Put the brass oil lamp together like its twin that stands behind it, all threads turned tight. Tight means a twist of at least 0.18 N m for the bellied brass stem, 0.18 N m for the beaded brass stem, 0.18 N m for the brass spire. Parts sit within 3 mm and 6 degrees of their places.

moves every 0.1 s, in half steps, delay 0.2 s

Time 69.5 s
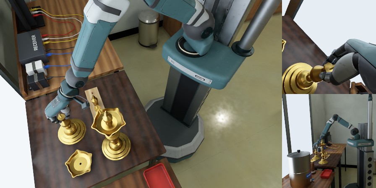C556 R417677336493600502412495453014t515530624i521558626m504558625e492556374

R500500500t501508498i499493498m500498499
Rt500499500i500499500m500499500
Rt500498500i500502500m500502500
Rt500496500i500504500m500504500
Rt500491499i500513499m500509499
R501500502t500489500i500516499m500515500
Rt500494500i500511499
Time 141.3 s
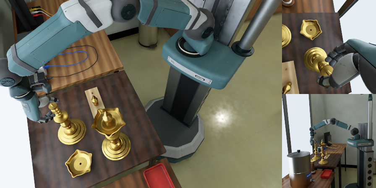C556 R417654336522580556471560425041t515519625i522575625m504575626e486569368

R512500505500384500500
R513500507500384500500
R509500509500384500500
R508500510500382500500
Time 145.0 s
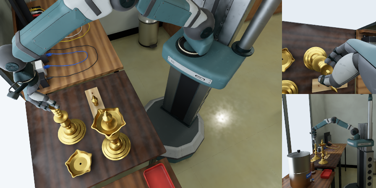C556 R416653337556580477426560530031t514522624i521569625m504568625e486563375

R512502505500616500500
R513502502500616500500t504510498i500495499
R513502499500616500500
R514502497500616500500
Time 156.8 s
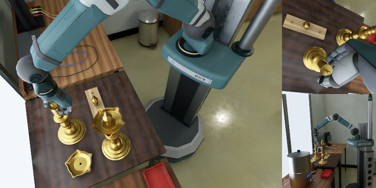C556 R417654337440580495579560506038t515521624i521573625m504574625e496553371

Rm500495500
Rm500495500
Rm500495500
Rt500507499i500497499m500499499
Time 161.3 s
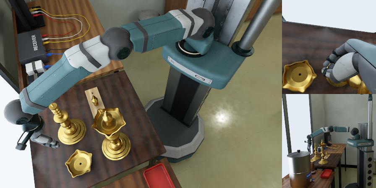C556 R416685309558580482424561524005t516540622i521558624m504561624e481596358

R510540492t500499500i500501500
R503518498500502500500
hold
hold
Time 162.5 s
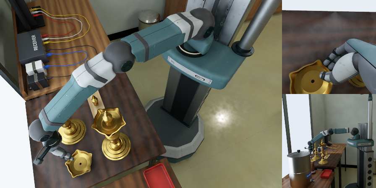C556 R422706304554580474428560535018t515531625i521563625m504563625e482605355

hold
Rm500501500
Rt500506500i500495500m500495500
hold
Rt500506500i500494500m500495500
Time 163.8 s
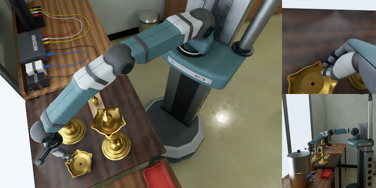C556 R422708304554580474428560535000t515539624i521553625m504554625e482608354

Ri501482492
R500492500
R500486500
R500484500
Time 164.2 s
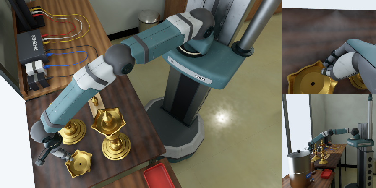C556 R422708304554580474428560535000t515541624i522553625m505553625e482608354

R499484503
R499488503
hold
hold
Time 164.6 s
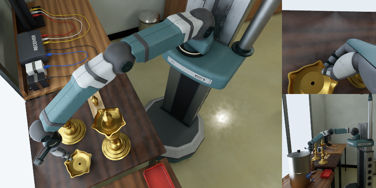C556 R422705304554580474428560535000t515541624i519553625m505553624e482605355

hold
R500468500
R500434500
R500406500
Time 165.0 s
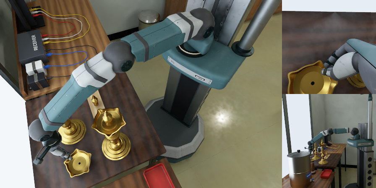C556 R422705304554580474428560535000t515541624i519553625m505553624e482605355

R503398501
R501390502
R501390502
R501390502
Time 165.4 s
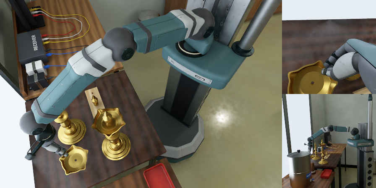C556 R422688304554580474428560535000t515541624i519553625m504553624e484591356

R499392503
R494396515
R490398528500502500500
R482408546500504500500
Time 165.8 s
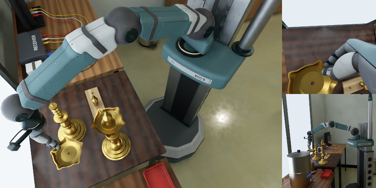C556 R422665304554580474428560535000t515541624i519553625m504553624e487578358

R475420562500504500500
R467434577500506500500
R466444587500506500500
R465452590498506501500
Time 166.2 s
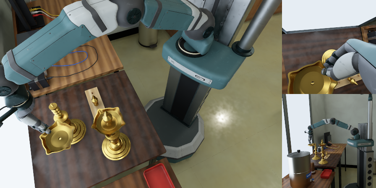C556 R419646313553580472428560536000t515541624i519553625m504553624e488568364

R465456590498508501500
R466468587500508500500
R469484581500506500500
R479512553
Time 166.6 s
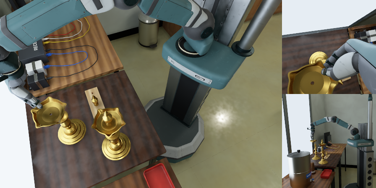C556 R411636331550581469429559539000t515541624i519553625m504553624e488561374

R489530525500502500500
R497526506t503528486m500493496
hold
hold
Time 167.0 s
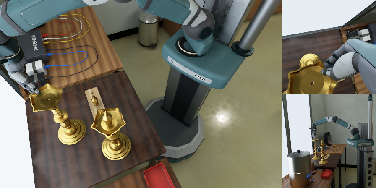C556 R406637343549581467430559542000t515541624i519553625m504553624e486562379

R502498499
hold
R500508500
R500514500
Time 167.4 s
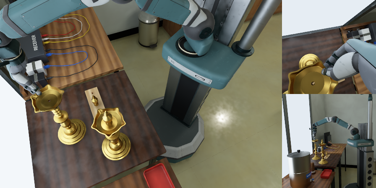C556 R406638343549581467431559542000t515541624i519553625m504553624e486562379

R500518500
R502514499
R503512501
R501510502
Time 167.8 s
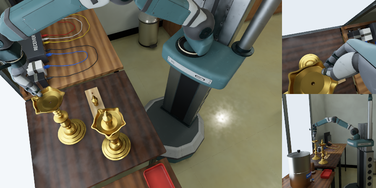C556 R406641343549581467431559542000t515541624i519553625m504553624e485562379

R500508500
Rt503527487i500481491m501494498
R502500499
hold
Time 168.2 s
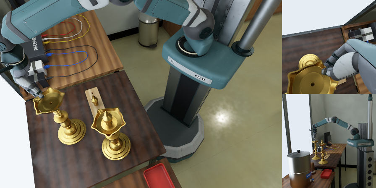C556 R406643343549581467431559542000t515541624i519553625m504553624e485563379

Ri499482491m500492496
R500498500
hold
R500502500i501480490
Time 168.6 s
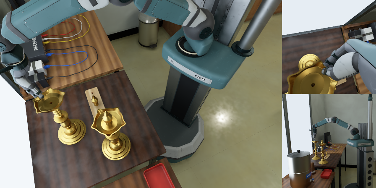C556 R406643343549581467431559542000t514542624i520553625m504554625e485563379

R500504500
hold
Ri500481491
hold
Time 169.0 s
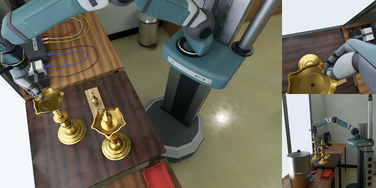C556 R406644343549581467431559542000t514542624i520553625m504553625e484564379

hold
R500498500
hold
R500502500
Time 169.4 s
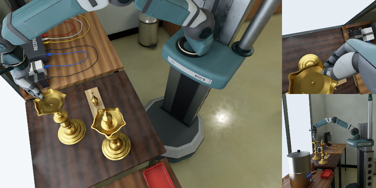C556 R406644343549581467431559542000t514541624i519553625m504553625e484564379

R500510500
R500514500500500500500t502514495i501490496m500496499
R500508500t500499500i500499500m500499500
Rt500498500i499502500m500502500
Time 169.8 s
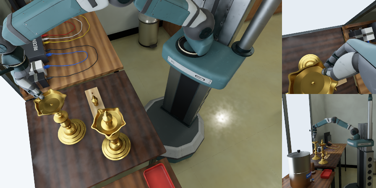C556 R406645343549581467431559542000t514541624i519553625m504553625e484564379

Rt500497500i499504500m500505500
Rt500493500i500509500m500509500
Rt501492500i501509500
Rt501494500i502506500
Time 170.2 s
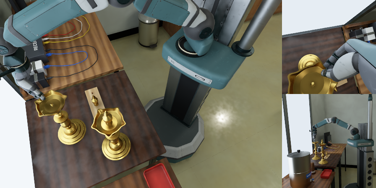C556 R406646343549581467430559542003t514538624i518556625m504556625e484564379

Ri502502500
hold
hold
hold
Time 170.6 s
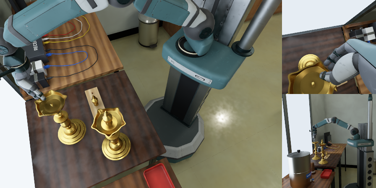C556 R406646343549581467431559542018t515530624i521564625m504563625e484564379

hold
R501466502t500488500i500512500m500512500
R499436507500496500500t500483500i500517500m500515500
R500442530500484500500i500514500m500514500
R501476552502470499500
R501512564502464499500
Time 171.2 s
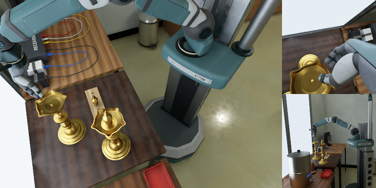C556 R406640344549581468430558541038t515521624i521574625m504573625e485562379

R503536567502462499500
R504546564502460499500
R504546562502460499500
R510546556502460499500
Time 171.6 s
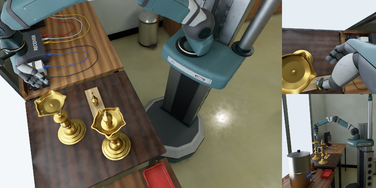C556 R406640356555581481422558524052t515513624i521580625m504580625e485560384

R515544547500460500500
R520540537500460500500
R526538527500460500500
R532538521500462500500
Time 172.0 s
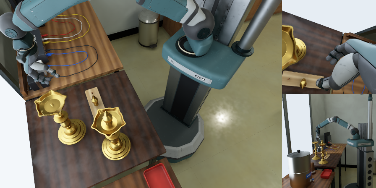C556 R408650369559581499419559501052t515513624i521580625m504580625e484561388

R536536515500462500500
R537534509500460500500
R540534503502460499500
R545534498502460499500
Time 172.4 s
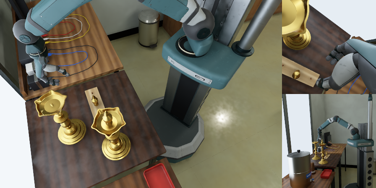C556 R415658374557581516422559478052t515513624i521580625m504580625e485559390

R547532494500462500500
R548530492500462500500
R550532491502460499500
R550532491501460497500
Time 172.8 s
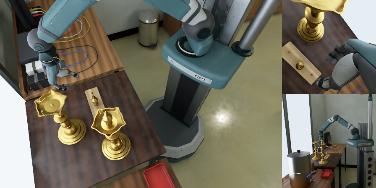C556 R424665375550581532432559457052t515513624i521580625m504580625e487556388

R548530492502462499500
R549530493500462500500
R546532493500464500500
R536536494500472500500
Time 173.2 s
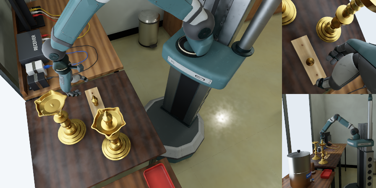C556 R434672374539580545447560440052t515513624i521580625m504580625e490554386

R521538497500482500500
R511526499
hold
R500502500500500500500
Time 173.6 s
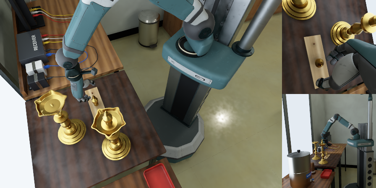C556 R441679373528580553461560430052t515513624i521580625m504580625e491554384

R500500500
R500504500
R500520500
R501540502501500497500
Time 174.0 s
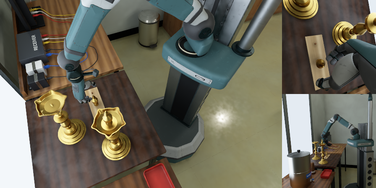C556 R441680373528580553462560430052t515513624i521580625m504580625e490554383

R501552502
R500556500
R500552500
R500548500
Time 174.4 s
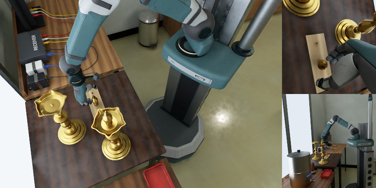C556 R441687373529580553463561430052t515513624i521580625m504580625e487559382

R500538500
R500526500
R500514500
hold
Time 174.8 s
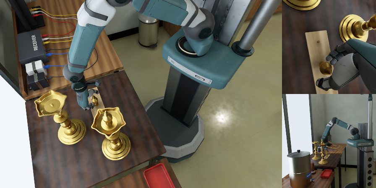C556 R441697373529579553463561430052t515513624i521580625m504580625e482566381

hold
Rt500506500i500495500m501495500
hold
Ri500495500m500495500
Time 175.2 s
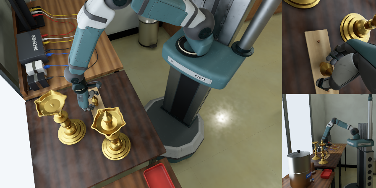C556 R441699373529580553463560430052t515513624i521580625m504580625e482567381

Rt500504500i500495500m500495500
Rt500504500i500495500m500495500
Rt500504500i500495500m500495500
Rt500504500i500495500m500495500
